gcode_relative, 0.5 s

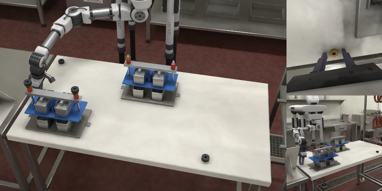R 714 -448 816, 1 -17 -99, 100 5 0, 48. Base. Camera 1965 420 2140, -70 -17 -69, -22 98 -1

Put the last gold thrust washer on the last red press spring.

G91 G1 X0.0 Y0.1 Z-0.9 A0.0 B0.0 C0.0 S15.8
